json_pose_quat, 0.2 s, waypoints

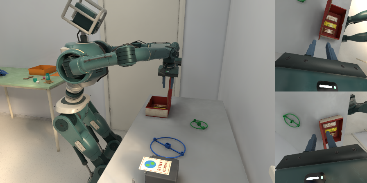R 533 -47 232, 1 20 -98, -99 15 2, 34. L 575 269 222, -7 -50 -86, -99 10 2, 34. Base. Camera 491 -1199 611, -11 93 -34, 99 12 -1
{"right": {"position": [0.533, -0.047, 0.232], "rotation": [0.067, -0.649, 0.754, 0.073], "gripper": 0.034}, "left": {"position": [0.575, 0.269, 0.222], "rotation": [0.201, 0.649, -0.715, 0.166], "gripper": 0.034}, "base": [0.000, 0.000, 0.000]}

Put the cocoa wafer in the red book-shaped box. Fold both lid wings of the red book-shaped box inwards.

{"right": {"position": [0.535, -0.045, 0.232], "rotation": [0.075, -0.645, 0.757, 0.072]}, "left": {"position": [0.581, 0.270, 0.222], "rotation": [0.200, 0.636, -0.727, 0.165]}}
